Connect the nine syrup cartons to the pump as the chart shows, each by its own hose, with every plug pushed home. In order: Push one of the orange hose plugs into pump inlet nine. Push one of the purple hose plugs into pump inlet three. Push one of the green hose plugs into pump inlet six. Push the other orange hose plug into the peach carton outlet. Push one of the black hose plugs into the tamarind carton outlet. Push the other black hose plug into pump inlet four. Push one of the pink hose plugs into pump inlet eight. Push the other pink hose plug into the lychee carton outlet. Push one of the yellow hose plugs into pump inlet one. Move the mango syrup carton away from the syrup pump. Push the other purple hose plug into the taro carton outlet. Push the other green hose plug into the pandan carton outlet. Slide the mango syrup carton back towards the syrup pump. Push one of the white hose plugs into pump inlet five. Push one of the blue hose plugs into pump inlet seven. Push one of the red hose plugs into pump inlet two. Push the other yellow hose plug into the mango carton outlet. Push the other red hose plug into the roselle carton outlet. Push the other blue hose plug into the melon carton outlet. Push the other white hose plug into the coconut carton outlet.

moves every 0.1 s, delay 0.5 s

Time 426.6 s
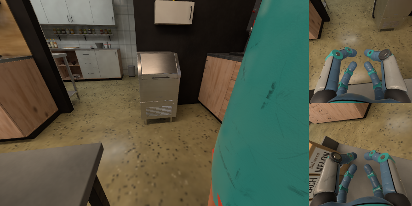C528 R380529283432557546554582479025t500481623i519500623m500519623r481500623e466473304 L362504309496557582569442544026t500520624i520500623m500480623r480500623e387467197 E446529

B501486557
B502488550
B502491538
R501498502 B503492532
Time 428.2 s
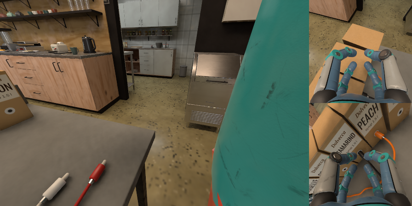C529 R380529283432557546554582479025t500481623i519500623m500519623r481500623e467473304 L362504309496557582569442544026t500520624i520500623m500480623r480500623e388466197 E446529

E510500
E533500
E565499
E597499
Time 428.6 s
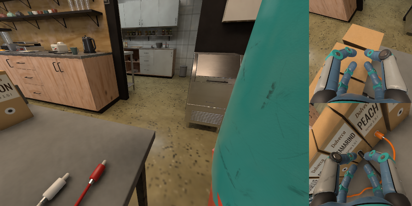C529 R380529283432557546554582479025t500481623i519500623m500519623r481500623e467473304 L362504309497557582569442544026t500520624i520500623m500480623r480500623e388466197 E446529

R501498500 L501498500 E624498
E642498
E649497
E643498
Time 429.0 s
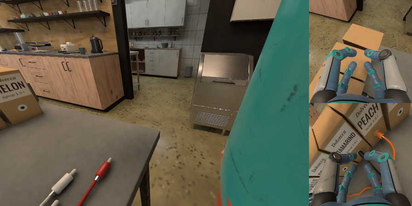C528 R387529296438557554551582473025t500481623i519500623m500519623r481500623e475473307 L372504324506557582574442535026t500520624i520500623m500480623r480500623e384467210 E452529

E627498
E600499
E566499
R500499499
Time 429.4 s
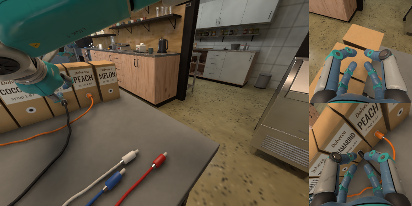C528 R431529340470557577533582452025t500481623i519500623m500519623r481500623e513473307 L431504372544557569581442496026t500520624i520500623m500480623r480500623e388467265 E481528

hold
hold
hold
hold
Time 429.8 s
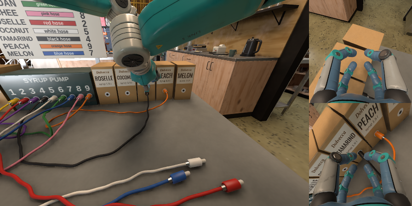C528 R495530357514557581504582442025t500481623i519500623m500519623r481500623e550473288 L511504385573557537568442455026t500520624i520500623m500480623r480500623e420467315 E511528

hold
hold
E491508
E471526
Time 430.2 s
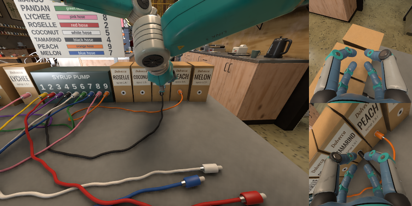C528 R505530357520557580499582442025t500481623i519500623m500519623r481500623e554473283 L523504383576557531564442450026t500520624i520500623m500480623r480500623e426467321 E516528

E452543
R499498499 L499499499 E449546
E464533
hold
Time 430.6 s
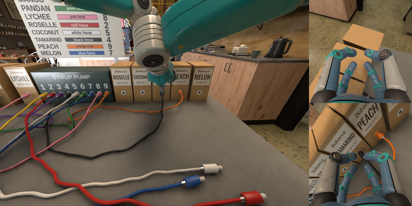C528 R504530357520557580499582442025t500481623i519500623m500519623r481500623e554473283 L523504383576557531565442450026t500520624i520500623m500480623r480500623e426467321 E516528

hold
hold
L500498499
hold
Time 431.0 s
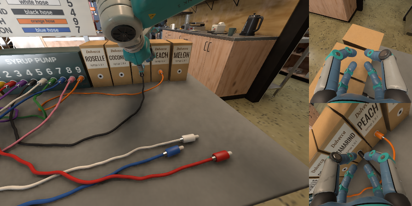C537 R482527358505557582510582443025t500481623i519500623m500519623r481500623e543470294 L495501387569557544572442462026t500520624i520500623m500480623r480500623e411464308 E505537

hold
R514496496499499499500 L502487491500501501500t500504500i504500500m500497500r497500500
R528493493498497498500 L504476482499502501500
R540489490497495497500 L508473470499502502500i503500500
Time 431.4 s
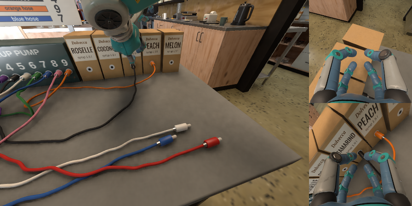C539 R477526357502557582512582443025t500481623i519500623m500519623r481500623e541469296 L489501387567557547574442465026t500520624i520500623m500480623r480500623e408463305 E503539

R547489488496494496500 L511477459499503503500
R550488487496494495500 L512485453498503502500
R551488487496494495500e551476497 L513494450498503502500
R551488488496495495500e549477493 L514497449498503502500
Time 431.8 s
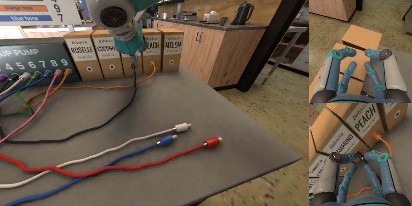C539 R483525356501558581514581442025t500481623i519500623m500519623r481500623e548467298 L490496384567558546574442465031t500523624i522500623m500478623r478500623e406459304 E503539

R550488488496495495500e548479489 L514498449498503502500
R551489487496494495500e550480484 L514499449498503503500
R551488487496494495500e549480480 L514498449499503503500e504476491
R551488487496495495500e547482476 L514498449499503502500e505480493
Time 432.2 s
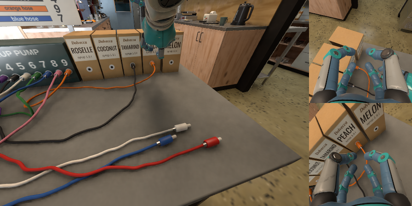C539 R501521351498562578524576440025t500481623i519500623m500519623r481500623e565460300 L494490367567561542574444463033t500524624i523500623m500477623r477500623e402449301 E503539

R550487488496495495500e545483473 L514498449498503502500e505485495
R550488488496494495500e544483468 L513501449498503503500
R551489488497494495500e540485465 L514504450498503503500
R551488487497494495500 L514511452498503502500
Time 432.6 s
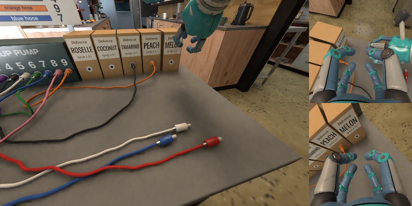C539 R523516346496567574534571438025t500481623i519500623m500519623r481500623e587450295 L500489345566565538575446461033t500524624i523500623m500477623r477500623e400437297 E503539

R550487487497494494500 L512520456499504502500
R550488488497495494500 L510531463499504503500
R551488489497495494500e528492456 L509538469498503503500
R551488488497494495500e524493454 L508542473499503502500
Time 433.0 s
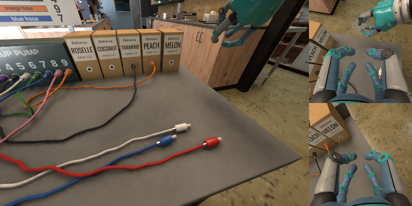C539 R546512341495571570545564438025t500481623i519500623m500519623r481500623e607443283 L506491323565568534575448458033t500524624i523500623m500477623r477500623e403430294 E503539

R550487487497494495500 L507544475499503502500
R551487487497494494500 L506545476499503503500e521538512
R551488488498494493500 L506544476499503503500e521537509
R551488488498494494500 L507544476499503502500e520541507
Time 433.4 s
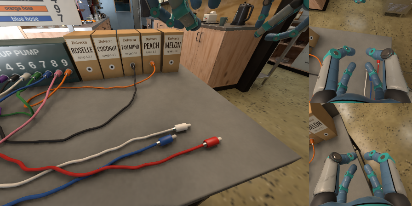C539 R568508335495575566555557439025t500481623i519500623m500519623r481500623e623438265 L511502305564571529575451456033t500524624i523500623m500477623r477500623e409435299 E503539

R549489488497495494500 L506543477499503502500e518541504
R542489490498495495500 L505536480499502502500e516536501
R533492492498496496500 L504527484499501502500e512527500
R518495495499498497500 L502515491500501501500e506514500
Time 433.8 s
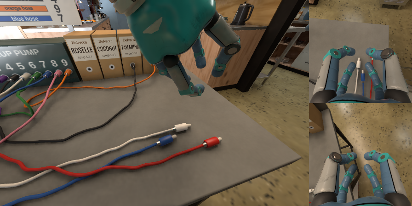C539 R593503329495578562566549443025t500481623i519500623m500519623r481500623e635438240 L514524293562574524574453453033t500524624i523500623m500477623r477500623e419456306 E503539

R506496498
hold
hold
hold
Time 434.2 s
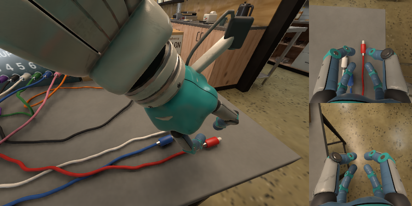C539 R611499325496581559573543446025t500481623i519500623m500519623r481500623e638441227 L517541284561576521574454451033t500524624i523500623m500477623r477500623e427471307 E503539

hold
hold
hold
L500497500
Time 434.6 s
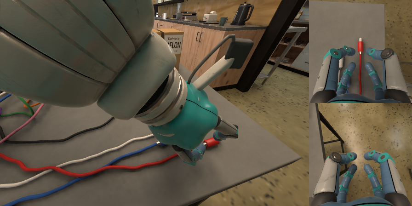C539 R613499325497581559573542446025t500481623i519500623m500519623r481500623e638442226 L517542284561576521574454451033t500524624i523500623m500477623r477500623e427472307 E503539

hold
hold
hold
L509504502
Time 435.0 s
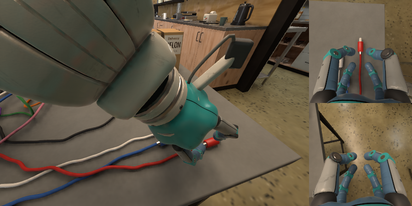C539 R613499325497581559573542446025t500481623i519500623m500519623r481500623e638442226 L517542284561576521574454451033t500524624i523500623m500477623r477500623e427472307 E503539

L517510505
L520512506
L519512505
L512511503
L506510501
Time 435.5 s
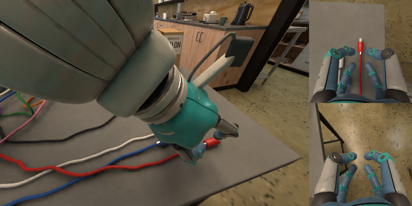C539 R613499325497581559573542446025t500481623i519500623m500519623r481500623e638442226 L517542284561576521574454451033t500524624i523500623m500477623r477500623e428473307 E503539

L502510500
L500509500e502505499
L500505500e503502499
Le501501500
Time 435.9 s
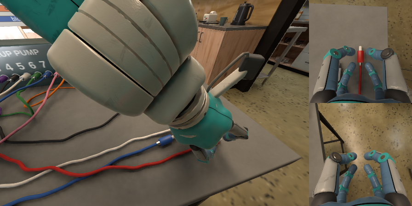C539 R613499325497581559573542446025t500481623i519500623m500519623r481500623e638442226 L526548286561576521574454451033t500524624i523500623m500477623r477500623e434478306 E503539

Lr498500501
hold
Lt500495500i496500500m500502501r502500501
Lt500494500i495500500m500503501r503500501
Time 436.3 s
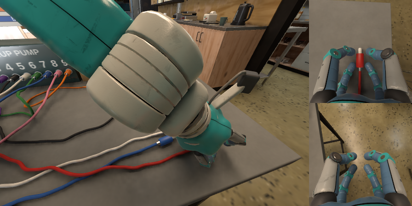C539 R613499325497581559573542446025t500481623i519500623m500519623r481500623e638442226 L527552287561576521574454451032t500524624i523500623m500478623r478500623e435480305 E503539

Lt500494500m500504501r503500501
Lt500494499i495500500m500499500r498500500
Lt500494500i495500500m500498500
Lt500495500i495500500
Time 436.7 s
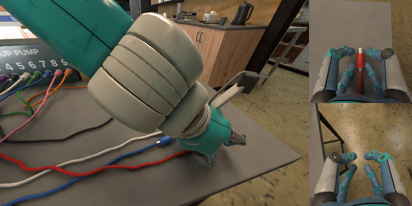C539 R613498325497581559573542446025t500481623i519500623m500519623r481500623e638442226 L527552287561576521574454450031t500524624i523500623m500479623r479500622e435480305 E503539

Lt500495500i495500500r498500501
Lt500495500i495500500
Lt500495500i495500500
Lt500500499i495500500
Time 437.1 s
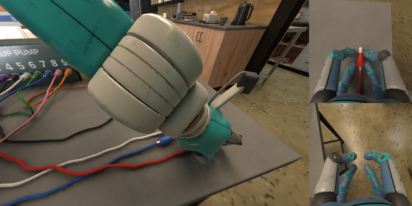C539 R613498325497581559573542446025t500481623i519500623m500519623r481500623e638442226 L527552287561576521574454450021t500515623i518500623m500481623r481500623e435480305 E503539

Lt500501499i494500500
L499497500t500492496i492500495m500508497r507500497
L499492499t500482491i479500486m500520490r520500490
L500485499t500486493i483500488m500518491r518500491
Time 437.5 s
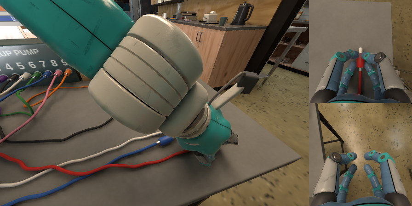C539 R613498325497581559573542446025t500481623i519500623m500519623r481500623e638442226 L527552287561576521574454450016t500511624i513500623m500481623r480500622e435480305 E503539

L500480500t500488493i485500489
L500474500i484500488m500517490r517500491
L500473499t500487492i483500488m500519490r518500490
L500482499t500486491i482500487m500520489r520500489
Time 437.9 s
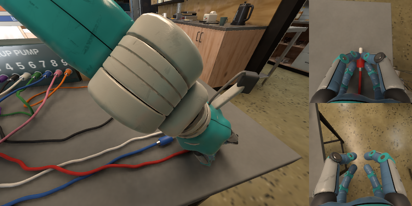C539 R613498325497581559573542446025t500481623i519500623m500519623r481500623e638442226 L526552287561576521574454451012t500507622i507500623m500482622r481500622e435479305 E503539

L500493499i481500486r521500488
Lt500485490i480500486m500522488r522500488
Lt500484489i479500484m500523487r523500487
Li478500483m500524486r524500486
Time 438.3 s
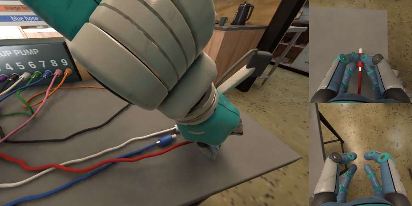C539 R613498325497581559573542446025t500481623i519500623m500519623r481500623e638442226 L526543287561576521574454451009t500505622i506500621m500483622r482500622e435472306 E503539

Lt500483488i477500482m500525484r524500485
Lt500482487i476500481m500526483r525500484
Li475500480r526500483
Lt500481486i474500479m500527482r527500482
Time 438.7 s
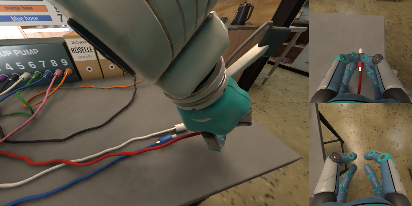C539 R613498325497581559573542446025t500481623i519500623m500519623r481500623e638442226 L526540287561576521574454451008t500505622i506500621m500483622r483500622e435470306 E503539

L496493505501497500500i474500478m500528481r528500481e497492501
L490484514502492500500
L483477523503487499500
L478474528503485499500
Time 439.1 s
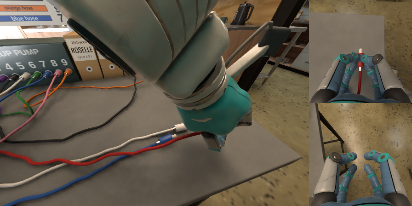C539 R613498325497581559573542446025t500481623i519500623m500519623r481500623e638442226 L526540287561576521574454451008t500505622i506500621m500483622r483500622e435470306 E503539

L473476530504483500500
L471481530504483500500e479487499
L467486529504483500500e477490499
L463491529505483500500e475495498
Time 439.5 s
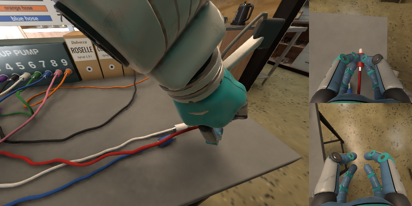C539 R613498325497581559573542446025t500481623i519500623m500519623r481500623e638442226 L524536291559576527578455456007t500505622i505500621m500484622r483500622e431467307 E503539

L461496527504483500500r528500482e475499497
L461498527504482501500
L460499527504482501500
L459498528505483501500
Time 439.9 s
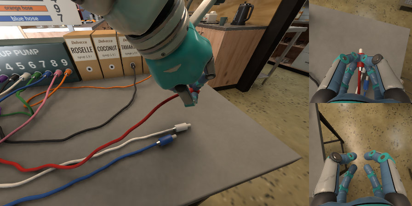C539 R613499325497581559573542446025t500481623i519500623m500519623r481500623e638442226 L513528303552574543585456472007t500505621i505500621m500484622r483500621e423462307 E503539

L459498527505483501500e478499494
L459499526504483501500e481498494
R500498499 L459498526504483502500e480499494
L458498525504483502500e482500493
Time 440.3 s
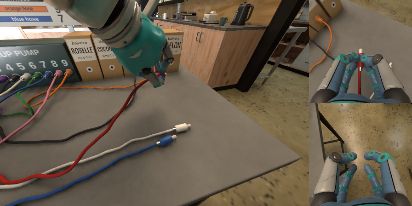C539 R613499325497581559573542446025t500481623i519500623m500519623r481500623e638442226 L494527318536570561591458495007t500505621i505500621m500484622r483500622e409462305 E503539

L457499524503483502500e483499493
L457499523503482503500e485499494
L458498523503482503500e488499495
L457499523503483503500
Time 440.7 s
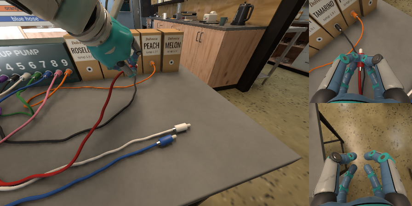C539 R613499325497581559573542446025t500481623i519500623m500519623r481500623e638442226 L478526329520567572590459513007t500505621i505500621m500484622r483500622e402461303 E503539

L460503518504483503500
L464510509503483503500
L473517502503484503500
L481526496502486503500
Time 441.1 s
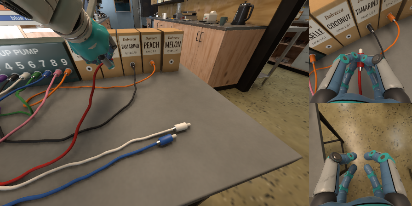C539 R613498325497581559573542446025t500481623i519500623m500519623r481500623e638441226 L456526342495563578584461537007t500505621i505500621m500484622r483500621e392461299 E503539

L488527500501491502500e508520504
L492522510501496501500e506512503
L495513512
L498504506
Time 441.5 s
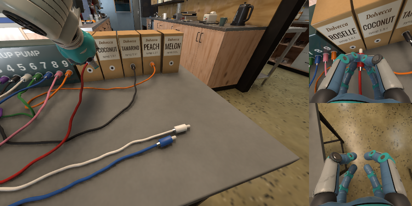C539 R613500325497581559574542446025t500481623i519500623m500519623r481500623e638442226 L439531348472559576574462556007t500504621i505500621m500484622r483500621e390467298 E503539

hold
hold
L500498505
L499498510r527500482
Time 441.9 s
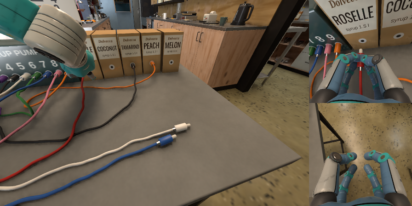C539 R613499325497581559573542446025t500481623i519500623m500519623r481500623e638442226 L433541350462556573568463563007t500504621i505500621m500484622r483500621e393472300 E503539

L498498510
L498498508
L498498506
L499498505
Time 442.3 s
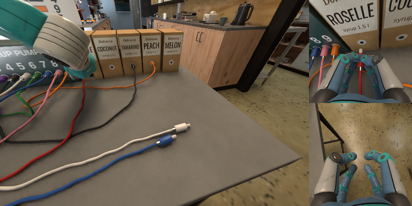C539 R613499325497581559573542446025t500481623i519500623m500519623r481500623e638442226 L433542351462556574568463563007t500504621i505500621m500484622r483500621e393472300 E503539

L499498503
Lt500481486
Lt500479483i471500474m500531477r531500478
Lt500476480i468500470m500534473r534500474
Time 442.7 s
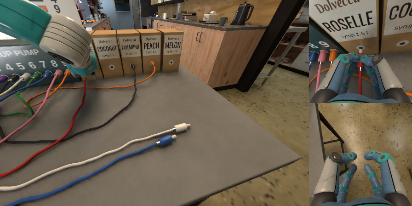C539 R613499325497581559573542446025t500481623i519500623m500519623r481500623e638442226 L432542356462556574568463563007t500504621i505500621m500484622r483500621e393472300 E503539

L500498501t500474477i466500465m500537468r536500470
L498498505
L497498508
L497498511500500500500
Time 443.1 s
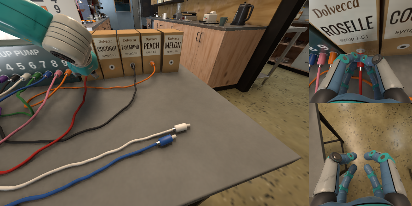C539 R613499325497581559573542446025t500481623i519500623m500519623r481500623e638442226 L432542357462556574568463563007t500504621i505500621m500484622r483500621e393472300 E503539

L496498512
L497498511
hold
L498497506m500537469
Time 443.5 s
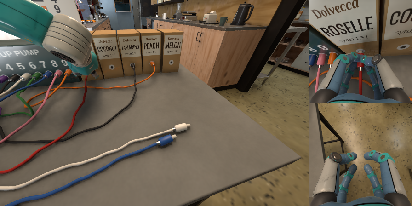C539 R613499325497581559573542446025t500481623i519500623m500519623r481500623e638442226 L432542358462557573568463563006t500503621i505500621m500484621r484500621e393472300 E503539

hold
Lt500480484i472500475m500530478r529500479
L499497505t500493496i489500494m500512495r511500495
L499497503t500501500i501500500m500499500r499500500
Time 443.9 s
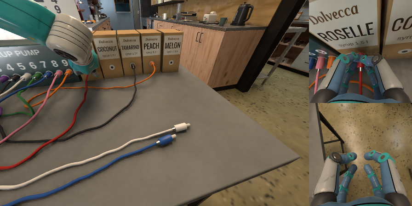C539 R613499325497581559573542446025t500481623i519500623m500519623r481500623e638442226 L431542360463557573568464564006t500503621i505500621m500484621r484500621e394472300 E503539

L499498502t500502500i501500500m500498500r498500500
L500498500t500503499i502500499m500498500r498500500
L500499498t500503499i503500499m500497500r497500500
L501498497t500510500i508500500m500494500r494500500
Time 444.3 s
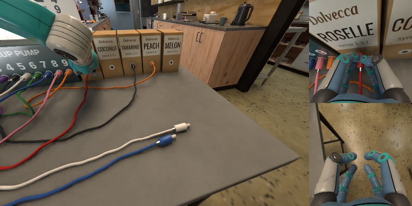C539 R613499325497581559573542446025t500481623i519500623m500519623r481500623e638442226 L431542360463557573568464564006t500503621i505500621m500484621r483500621e394472300 E503539

L501499494t500510502i508500502m500493501r493500501
L502498491t500508502i507500502m500497501r496500501
L503495487i505500501m500501501r501500501
L505491482m500505500r504500500
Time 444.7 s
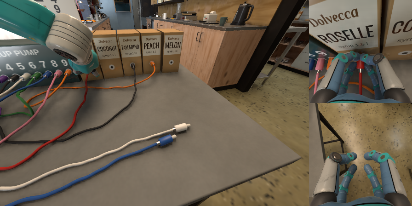C539 R613499325497581559573542446025t500481623i519500623m500519623r481500623e638442226 L431542360462557573568463563013t500507622i509500622m500480622r480500622e394472300 E503539

L506485477t500501500m500506500r506500500
L506481476r505500500
L504486484
hold
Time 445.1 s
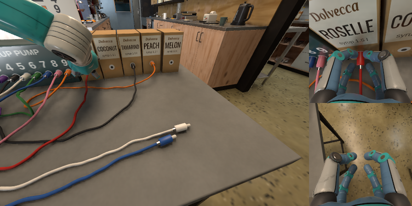C539 R613499325497581559573542446025t500481623i519500623m500519623r481500623e638442226 L432542358463557573568463563029t500517623i516500623m500474623r474500622e393472300 E503539

hold
hold
L503493506499505499500t500504500i504500500m500496500r496500500e498492499
L507489510498510498500e494487497
